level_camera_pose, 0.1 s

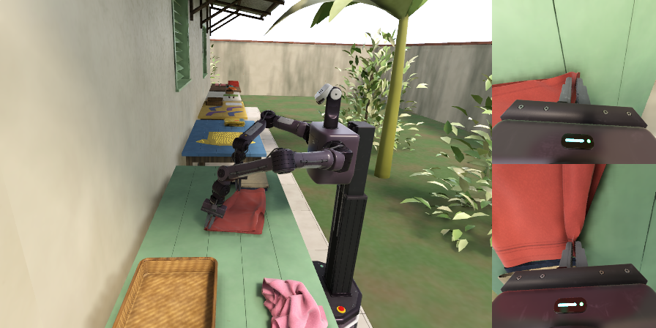R -24 795 1703, 0 100 0, -100 0 8, 6. L -158 797 1282, -30 95 -2, -94 -30 16, 9. Base. Camera 1625, 1 35 94, 100 -3 0
R494699676500600500400500508006 L460699570470595498406470516009 B500500500

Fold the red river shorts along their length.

R494699676500600500400500509025 L460699570470595498406470516025
